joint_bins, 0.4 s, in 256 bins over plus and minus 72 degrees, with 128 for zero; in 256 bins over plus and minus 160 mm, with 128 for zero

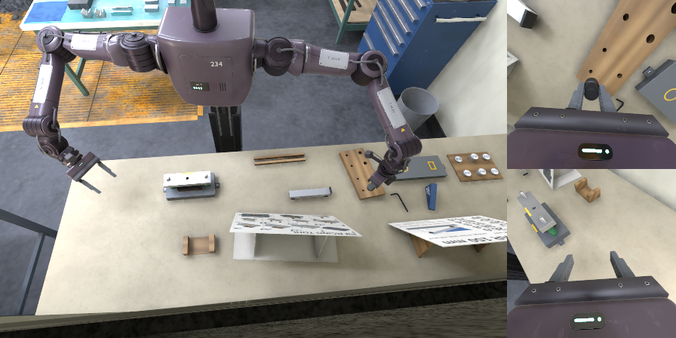R joints 97 102 -119 100 -46 35 -148, 391 -411 1019, 34 62 -71, 88 -48 0, 70. L joints 57 89 -84 67 -63 9 112, 327 668 948, 2 2 -100, -66 75 0, 27. Torso joints 860. Base. Camera 797 159 1922, -48 0 -88, -3 100 2

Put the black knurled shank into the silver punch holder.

128 128 128 128 128 128 128 162 132 125 135 152 121 114 122 0 128 128 128 128
